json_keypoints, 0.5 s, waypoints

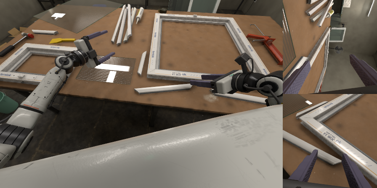R 406 -369 126, 69 18 -71, 25 -97 0, 64. L 717 39 184, 68 -72 -16, 33 11 94, 104. Base. Head -13 58. Camera 137 -15 544, 51 -12 -85, -22 -97 0
{"right": {"points": [323.9, -390.2, 210.7, 395.5, -328.3, 125.9, 416.8, -409.4, 126.1]}, "left": {"points": [635.3, 125.1, 202.5, 737.5, 46.1, 241.9, 696.5, 32.2, 125.8]}, "base": [0.0, 0.0, 0.000], "head": [-0.224, 1.018]}

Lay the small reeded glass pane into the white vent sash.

{"right": {"points": [323.9, -390.3, 210.5, 395.4, -328.3, 125.7, 416.7, -409.4, 125.8]}, "left": {"points": [642.9, 101.1, 195.5, 718.3, -11.0, 195.2, 703.7, 48.0, 87.2]}, "base": [-0.1, -0.1, 0.000]}
